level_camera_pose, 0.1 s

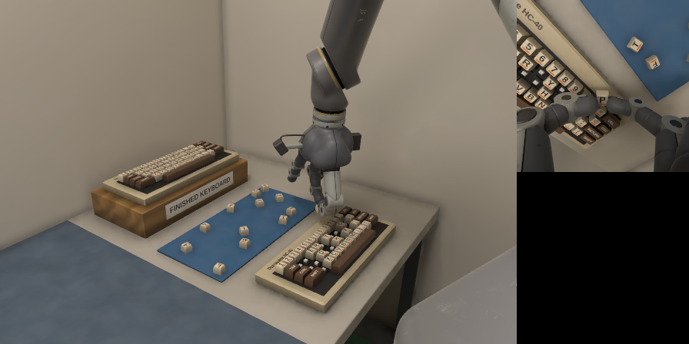R 124 432 801, -2 100 6, -18 -6 98, 9, tips 0 -18 158, 30 118 163, 0 15 160, -30 117 163. Camera 497, 0 41 91, 100 0 0
R531608450498600506482494598009t500500500i500500500m500500500r500500500

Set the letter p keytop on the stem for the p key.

R537608449501600506520494598007m500499499r500503498
